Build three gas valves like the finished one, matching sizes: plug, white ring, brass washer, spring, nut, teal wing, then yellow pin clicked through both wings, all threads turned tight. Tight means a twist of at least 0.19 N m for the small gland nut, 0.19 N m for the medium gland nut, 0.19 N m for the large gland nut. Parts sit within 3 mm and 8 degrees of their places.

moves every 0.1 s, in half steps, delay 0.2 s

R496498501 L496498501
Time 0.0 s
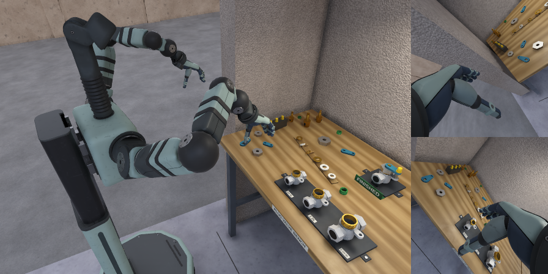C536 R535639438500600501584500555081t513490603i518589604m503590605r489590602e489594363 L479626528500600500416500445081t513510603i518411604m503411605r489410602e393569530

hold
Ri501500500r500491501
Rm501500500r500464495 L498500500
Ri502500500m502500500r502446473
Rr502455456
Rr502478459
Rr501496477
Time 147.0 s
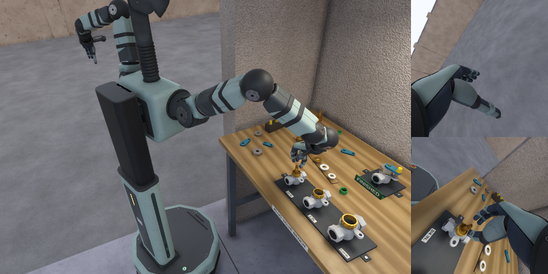C536 R576674439499600500473500596024t513521604i520558605m505557605r492534555e530583420 L338620613498600502542503409081t513510603i518411604m503411605r489410602e404552558

hold
hold
R498504500 L496506499
R498516500e500518500 L496520499e500518500
R498530498e498532500 L498532500e500534500
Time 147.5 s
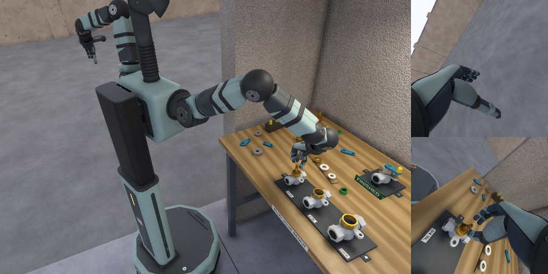C536 R576675439499600500473500596024t513521604i520558605m505557605r492534555e530583420 L337620613498600502542503409081t513510603i518411604m503411605r489410602e404552558

R498532498e498536500 L498534500e502538500
R498522500e498524500 L498524500e502526500
hold
hold
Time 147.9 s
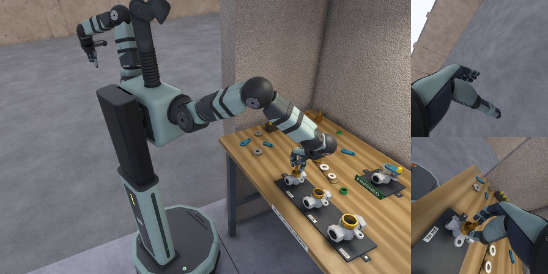C536 R576681439499600500473500596024t513521604i520558605m505557605r492534555e530590420 L337626613498600502542503409081t513510603i518411604m503411605r489410602e404559558

hold
hold
hold
hold
hold
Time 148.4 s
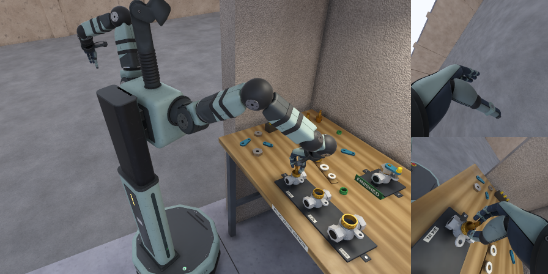C536 R576681440499600500473500596024t513521604i520558605m505557605r492534555e530590420 L337627613498600502542503409081t513510603i518411604m503411605r489410602e404559558

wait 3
R498500498
R498502498t500502500i500498500m500499500
Rt500505500i500495500m500495500
Ri500495500
Rt500504500i500495500m500495500
Rt500504500i500495500m500495500
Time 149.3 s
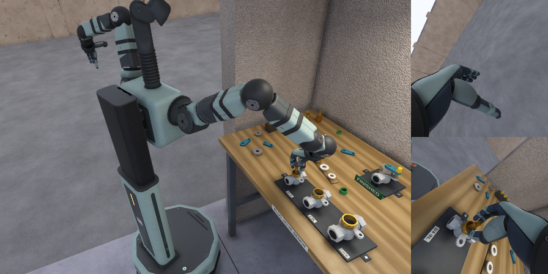C536 R576682439499600500473500596018t513524604i520555605m505555605r492534555e530590420 L337627613498600502542503409081t513510603i518411604m503411605r489410602e404559558

Ri500495500m500495500
Rt500504500i500494500m500495500
Rt500504500i500497500m500499500
Rt500504500i500500499
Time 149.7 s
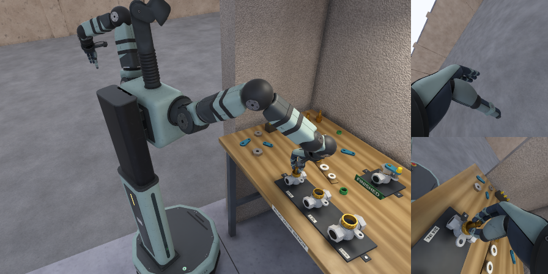C536 R576682439499600500473500596008t513529604i520549606m505549606r492534555e530590420 L337627613498600502542503409081t513510603i518411604m503411605r489410602e404559558

Rt500501500i499497499m500498499
Rt501509497i498492498m500493498r500500499
Rt502517493i497487496m499489495r500500497
Rt503523489i497485494m499487493
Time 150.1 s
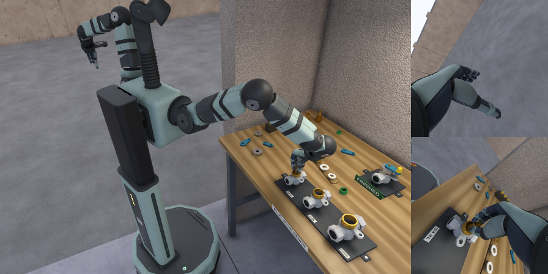C536 R576682439499600500473500596005t513531604i520549606m505548606r492534555e530590420 L337627613498600502542503409081t513510603i518411604m503411605r489410602e404559558

hold
Rt502523489i497485494m500488494r500500498
Rr500500498
Rr500500498
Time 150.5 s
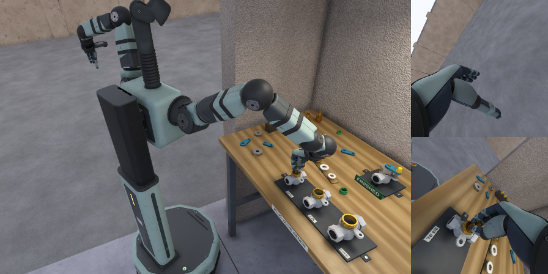C536 R576682439500600500473500596001t514533604i522547606m505546605r492534552e530590420 L338627613498600502542503409081t513510603i518411604m503411605r489410602e404559558

Rr500500498
L496500499
Ri494487494r500500498
hold
R495498497
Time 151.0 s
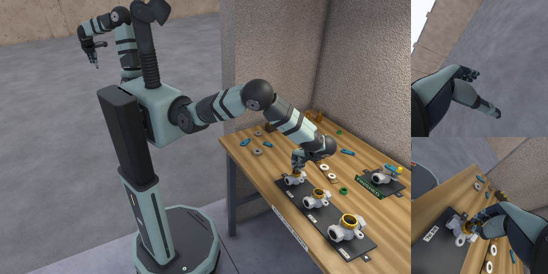C536 R576682439500600501473499596001t514533604i521548606m505545605r492534549e530590420 L337627613498600502542503409081t513510603i518411604m503411605r489410602e404559558

Ri497484493r500501499
R497498494
hold
R497500494
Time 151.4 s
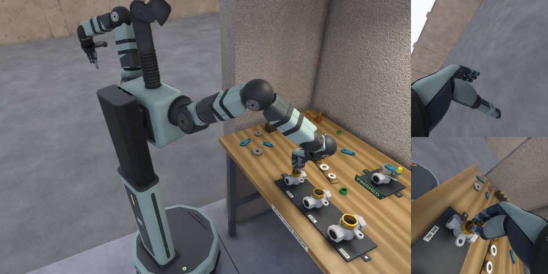C536 R576682439500600501473499596001t514533604i522547606m505546605r492535548e530590419 L337627613498600502542503409081t513510603i518411604m503411605r489410602e404559558

Ri494486494r499501499
R497498494
hold
hold
hold
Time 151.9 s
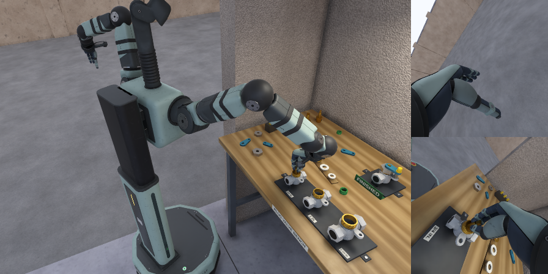C536 R576682439500600501473499596001t514533604i520549606m505545605r491536547e530591419 L337627613498600502542503409081t513510603i518411604m503411605r489410602e404559558

hold
R497498494
R497498492
hold
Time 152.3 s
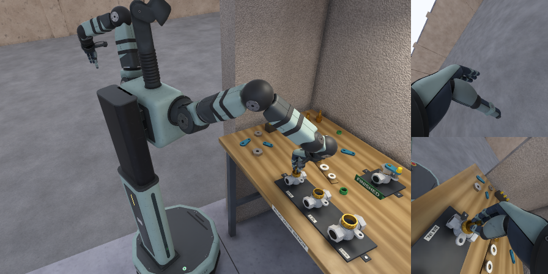C536 R577682439500600501473499596001t514533604i520549606m505545605r491536547e530591419 L337627613498600502542503409081t513510603i518411604m503411605r489410602e404559558

hold
R497498492
hold
hold
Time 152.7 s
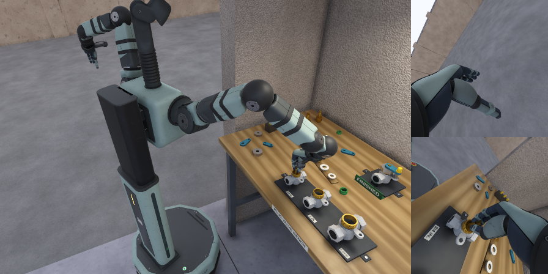C536 R577682439500600501473499596001t514534603i520550607m505546605r491536547e530591419 L337627613498600502542503409081t513510603i518411604m503411605r489410602e404559558

hold
R495498493
hold
Rt500520490i497482493
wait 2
R497498496t501521490i494486494
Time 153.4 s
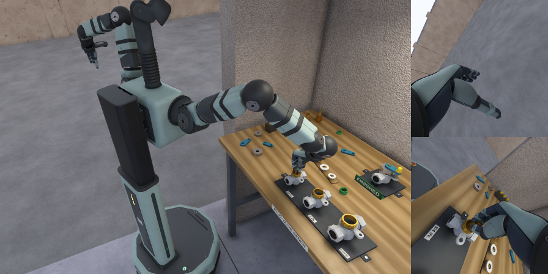C536 R577682439500600501473499596000t515534603i523546606m505546605r491536547e530591419 L338627613498600502542503409081t513510603i518411604m503411605r489410602e404559558

R498498500
R498498502
hold
hold
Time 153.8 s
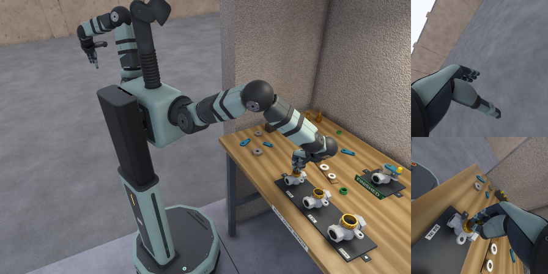C536 R577682438500600501473499596000t515535603i523547606m505545605r491536547e530591419 L337626612498600502541503409081t513510603i518411604m503411605r489410602e404559558

hold
hold
hold
hold
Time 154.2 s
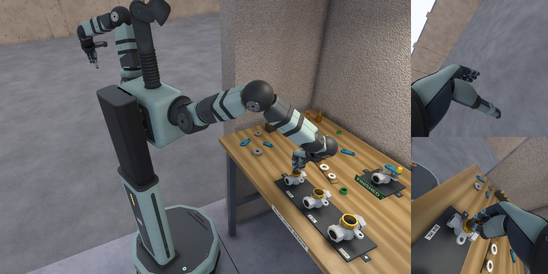C536 R577682439499600500473499596000t515536603i522547606m505545605r491536547e530591419 L337627613498600502542503409081t513510603i518411604m503411605r489410602e404559558

R498496500
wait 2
R498492502 L498498500
R498484502e500486500 L496488501e500488500
R498474500e500478500 L496480501e500478500
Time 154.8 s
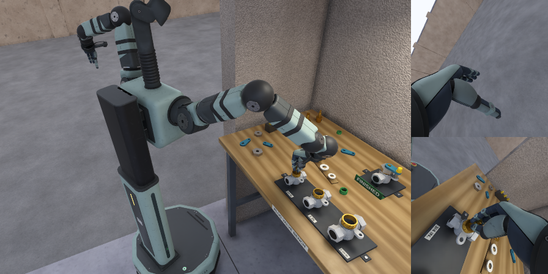C536 R577682439499600500473500596000t515536603i523547606m505545605r491536547e530591419 L338626612498600502542503409081t513510603i518411604m503411605r489410602e404559558

R498474500e500478500 L494484501e500478500
R496482501i494484494m499489494 L494496501e500490500
hold
hold
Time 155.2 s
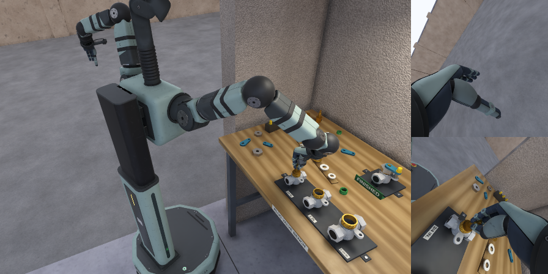C536 R577679439499600500473500596000t515536603i522548606m504544604r491536547e530587419 L337623613498600502542503409081t513510603i518411604m503411605r489410602e404555558

hold
hold
hold
hold
